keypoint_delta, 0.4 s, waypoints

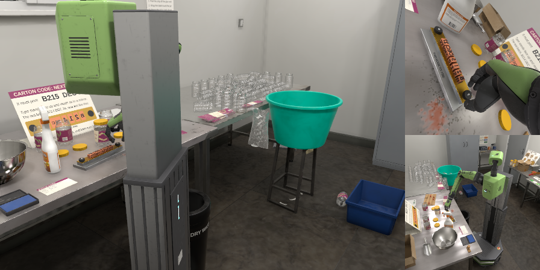R -405 550 1514, 1 98 17, -100 2 -4, 31, tips 15 24 124, 24 70 126, 6 70 125, -10 40 66. Base. Camera 614, 0 33 94, 100 1 0

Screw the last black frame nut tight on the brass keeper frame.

R498500500494499504503498505t500501500i500499500m500499500r500500499
